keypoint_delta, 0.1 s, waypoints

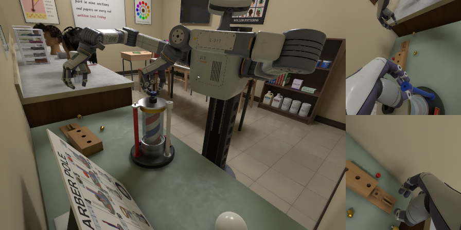R -416 247 781, 0 100 0, -66 0 -75, 34, tips 15 22 124, 24 71 125, 6 71 125, -10 40 66, -21 39 60. L -64 223 660, 0 100 0, 98 0 -22, 15, tips 19 -31 124, 24 -60 125, 5 -62 125, -10 -42 56, -22 -42 51. Base. Camera 470, 2 44 90, 100 -5 0

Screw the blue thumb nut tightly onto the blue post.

R501500500498500500498500500t499500500i500500500m500501500r500500500l500500500 L500498499481501495518501505t496481493i498511496m500508497r500499499l500500500 B500500500
